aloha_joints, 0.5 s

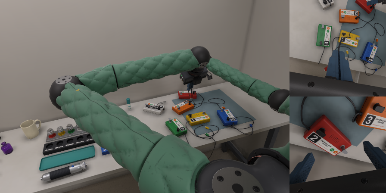R joints 60 20 -44 56 60 -81 -22, 1061 -188 109, 20 32 -93, -69 72 10, 102. L joints 95 35 -89 122 68 -84 -88, 703 8 344, 45 -9 -89, 4 -99 12, 1. Torso joints 737. Camera -66 406 845, 82 -18 -54, -26 -96 -8
[1.656, 0.614, -1.559, 2.133, 1.183, -1.469, -1.532, 0.01, 1.056, 0.350, -0.761, 0.982, 1.053, -1.421, -0.385, 0.92, 0.737]

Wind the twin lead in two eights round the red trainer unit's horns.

[1.657, 0.614, -1.559, 2.134, 1.183, -1.469, -1.532, 0.00, 1.112, 0.304, -0.755, 0.799, 1.145, -1.402, -0.870, 0.92, 0.737]
